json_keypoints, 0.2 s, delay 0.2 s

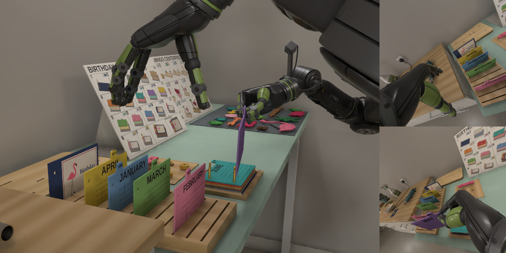R 389 -128 154, 10 93 -35, 98 -16 -14, 0, tips 14 40 124, 17 52 126, 6 45 63, -10 42 56, -22 42 51. L 456 238 241, 0 0 -100, -100 0 0, 96, tips 15 12 123, 21 -106 124, 4 -106 125, -13 -107 122, -28 -104 102. Base. Camera 261 763 331, 27 -93 -23, -96 -29 2
{"right": {"points": [376.8, -240.0, 195.8, 379.3, -126.6, 155.4, 398.9, -129.8, 152.7], "thumb": [13.8, 40.3, 123.6], "index": [16.6, 51.6, 125.6], "middle": [6.3, 44.7, 62.8], "ring": [-9.9, 42.0, 56.2], "little": [-22.1, 42.1, 51.2]}, "left": {"points": [455.8, 238.1, 360.6, 397.6, 238.1, 240.7, 513.6, 238.1, 240.6], "thumb": [15.1, 12.0, 123.1], "index": [21.1, -105.6, 124.2], "middle": [4.0, -106.2, 125.3], "ring": [-12.5, -106.9, 121.5], "little": [-28.1, -104.4, 102.2]}, "base": [0.0, 0.0, 0.000]}

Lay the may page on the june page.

{"right": {"points": [406.1, -270.6, 188.1, 394.9, -156.3, 152.0, 411.4, -159.8, 141.2], "thumb": [17.9, 63.2, 113.2], "index": [21.9, 27.1, 113.1], "middle": [6.3, 44.8, 62.7], "ring": [-9.9, 42.2, 56.1], "little": [-21.8, 42.2, 51.0]}, "left": {"points": [456.9, 238.9, 360.1, 398.6, 239.0, 240.3, 514.6, 238.9, 240.0]}, "base": [-0.1, 0.3, 0.000]}
